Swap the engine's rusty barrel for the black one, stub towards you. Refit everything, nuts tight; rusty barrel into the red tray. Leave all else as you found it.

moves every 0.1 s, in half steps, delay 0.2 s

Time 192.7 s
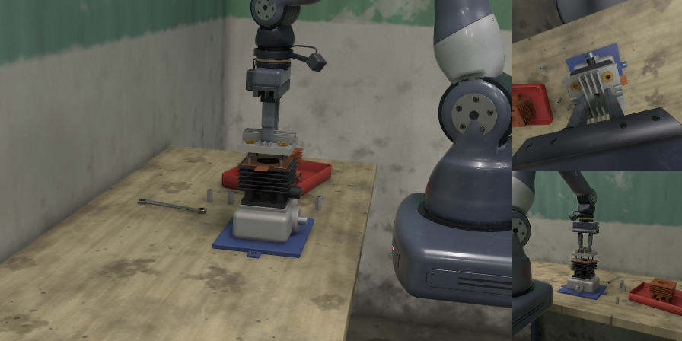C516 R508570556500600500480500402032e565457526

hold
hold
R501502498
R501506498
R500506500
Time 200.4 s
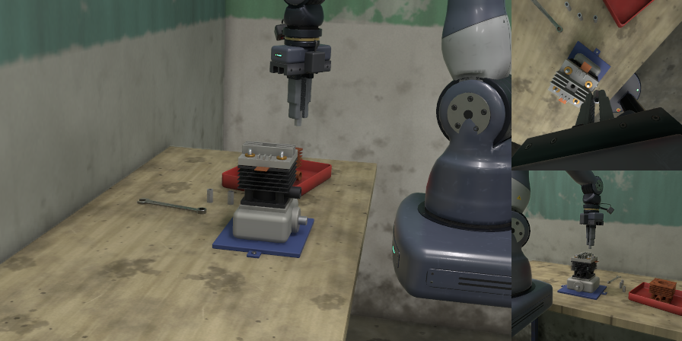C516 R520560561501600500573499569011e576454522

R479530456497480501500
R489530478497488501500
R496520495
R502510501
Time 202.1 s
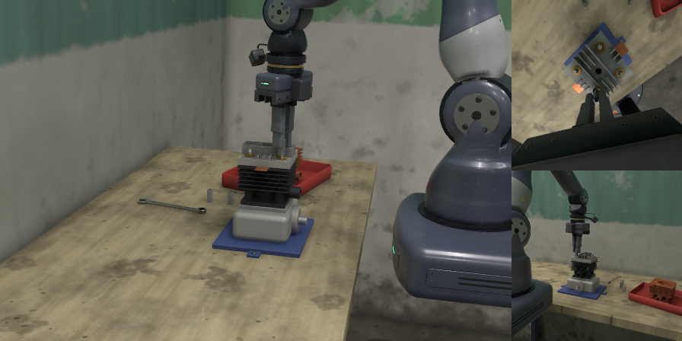C516 R513571548500600500560500580011e569455522

R500498500500586500500
R500498500500600500500
R500498500500602500500
R500498500499602502500
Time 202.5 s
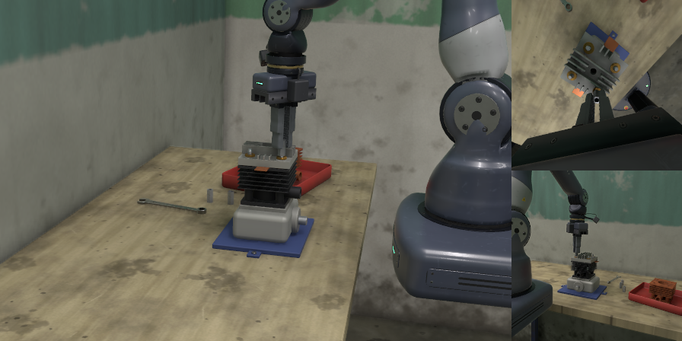C516 R513571548500600500587500549011e569455522

R500498500499604502500
R500498500499602502500
R500498500499602502500
R500498500499602502500
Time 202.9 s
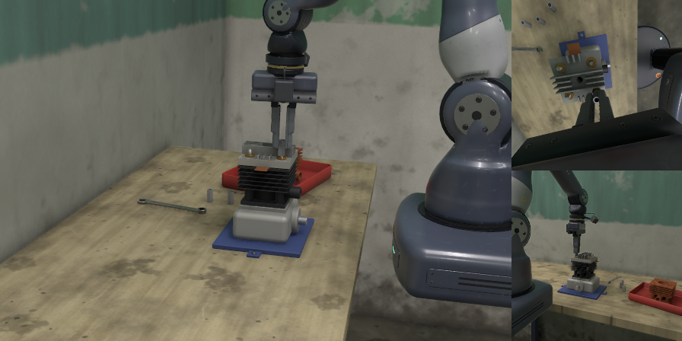C516 R513571548500600500599500483011e569455522

R500498500499604502500
R500498500499602502500
R500498500499604502500
R500498500499604502500
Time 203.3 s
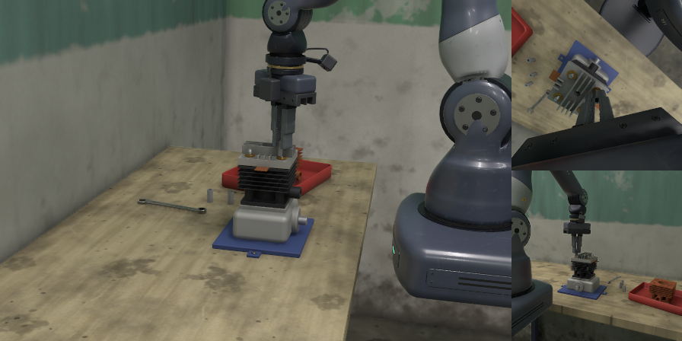C516 R513571548501600500559500419011e569455522

R500498500499602502500
R500498500501604503500
R500498500501604503500
R500498500499602502500
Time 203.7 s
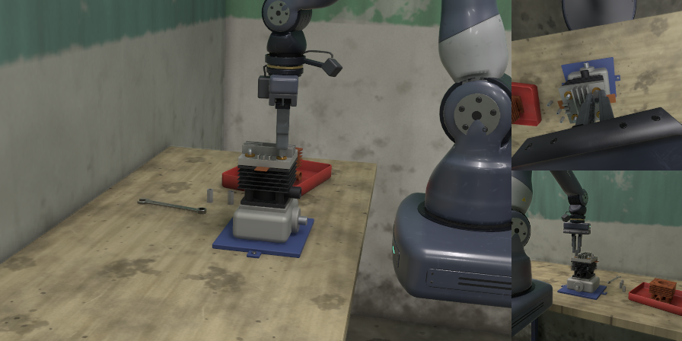C516 R513571548501600500485500401011e569455522

R500498500501602503500
R500498500501602503500
R500498500499604502500
R500498500499602502500
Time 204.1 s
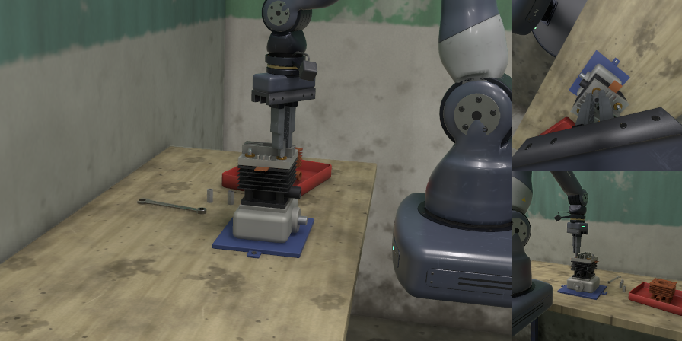C516 R513571548501600500420501440011e569455522

R500498500499602502500
R500498500499602502500
R500498500501604503500
R500498500501602503500
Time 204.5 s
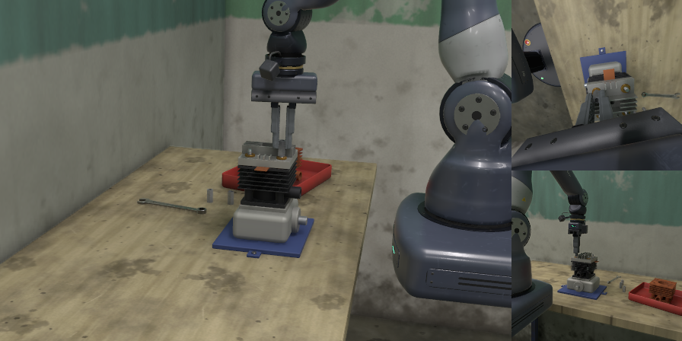C516 R513571548501600500403501524011e569455522

R500498500499602502500
R500498500499604502500
R500498500499604502500
R500498500499602502500
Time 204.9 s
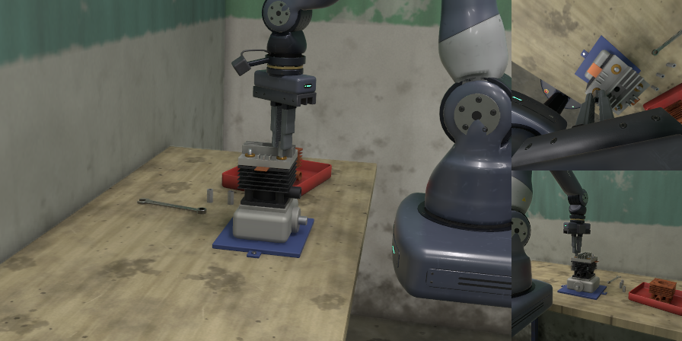C516 R513571548501600500448500585011e569455522

R500498500499596502500
R500498500501566503500
R500498500501532503510
hold
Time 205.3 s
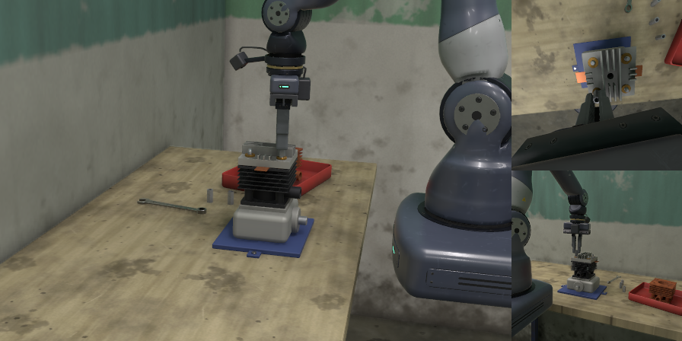C516 R513571548501600500518500598011e569455522

hold
R503500499500500500500
hold
hold
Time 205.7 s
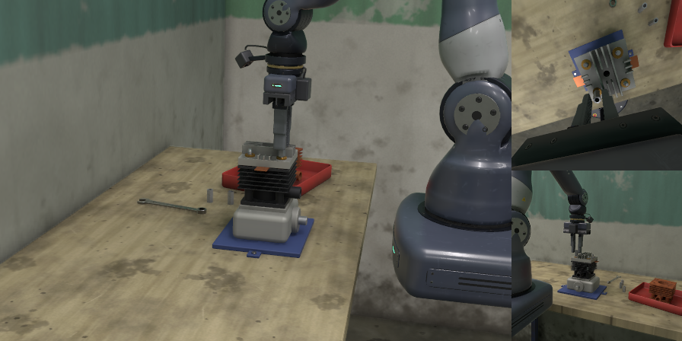C516 R513571548500600500525500597021e569455522

hold
R500500500500456500500
R500500500500410500500
R502498501500394500500
R502498501500394500500
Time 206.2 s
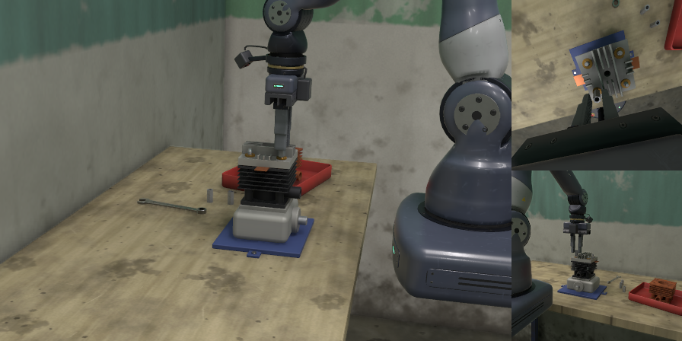C516 R513571548500600500513500599021e569455522

R500500500500394500500
R500500500500394500500
R502500501502394501500
R502498501502394501500
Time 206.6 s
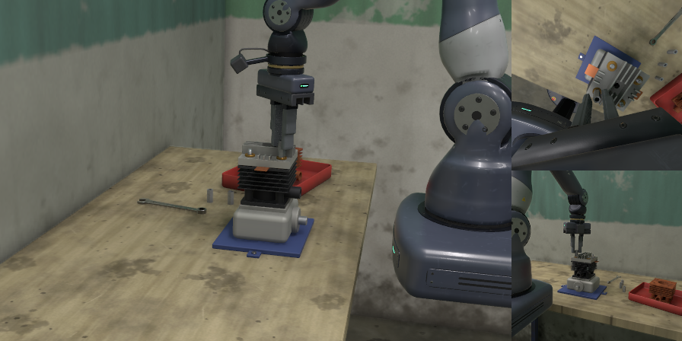C516 R513571548500600500437500578021e569455522

R500498500501394498500
R500500500501396498500
R500500500500394500500
R502500501500394500500
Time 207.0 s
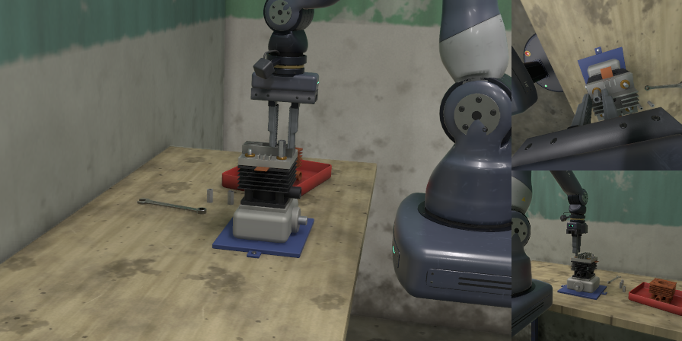C516 R513571548500600500400500509021e570455522

R502500501500392500500
R502500501500392500500
R500498500502394501500
R500498500503394499500
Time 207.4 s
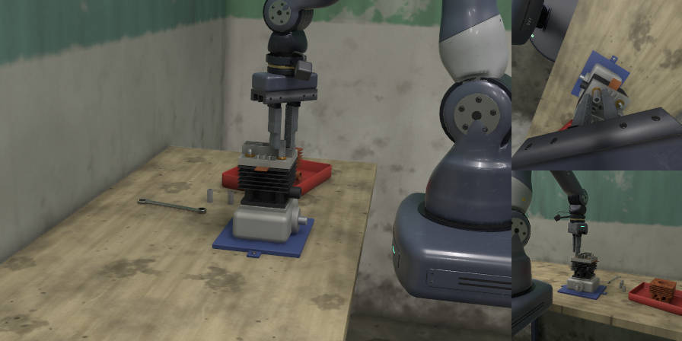C516 R513571548500600500425500434021e569455522

R500500500501394498500
R500500500500392500500
R502500501500394500500
R502498501500394500500
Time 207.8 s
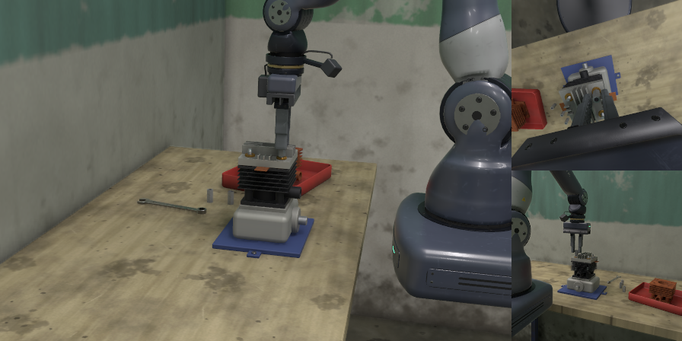C516 R513571548500600500495500400021e569455522

R500498500501394498500
R500500500502394501500
R502500501502394501500
R502498501500394500500
